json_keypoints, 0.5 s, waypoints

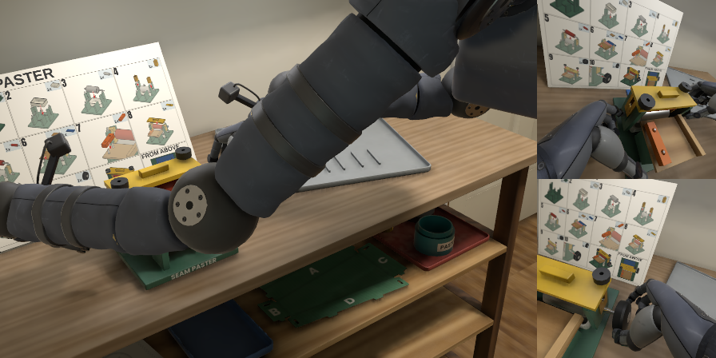R 543 105 74, 6 44 -89, 95 -29 -8, 30, tips 17 16 124, 14 78 125, 6 44 63, -10 43 56, -22 42 51. L 547 319 78, -36 -69 -62, -93 26 26, 71, tips 15 12 123, 15 -104 124, 6 -44 74, -10 -41 66, -22 -39 60. Base. Camera -183 769 619, 59 -65 -48, -75 -66 -4
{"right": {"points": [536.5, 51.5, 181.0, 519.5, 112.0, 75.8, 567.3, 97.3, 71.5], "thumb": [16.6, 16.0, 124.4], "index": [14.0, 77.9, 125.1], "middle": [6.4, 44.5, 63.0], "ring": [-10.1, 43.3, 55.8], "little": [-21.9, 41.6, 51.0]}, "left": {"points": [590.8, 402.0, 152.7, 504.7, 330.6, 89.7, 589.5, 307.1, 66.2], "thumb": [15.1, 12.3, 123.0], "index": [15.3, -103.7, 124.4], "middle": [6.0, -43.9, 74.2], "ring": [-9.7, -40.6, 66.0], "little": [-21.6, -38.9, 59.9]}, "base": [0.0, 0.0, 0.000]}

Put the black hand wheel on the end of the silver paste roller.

{"right": {"points": [537.2, 50.1, 179.1, 527.2, 108.4, 73.3, 560.7, 98.1, 70.2], "thumb": [16.6, 37.0, 120.4], "index": [17.3, 57.3, 121.5], "ring": [-10.2, 43.6, 55.6], "little": [-21.2, 40.9, 51.6]}, "left": {"points": [590.9, 401.7, 152.6, 504.8, 330.4, 89.6, 589.6, 306.9, 66.1], "thumb": [15.0, 12.0, 123.1], "index": [16.0, -105.7, 124.2], "middle": [6.0, -43.9, 74.1], "ring": [-9.8, -40.7, 65.8], "little": [-21.5, -38.8, 59.8]}, "base": [-0.1, 0.0, 0.000]}
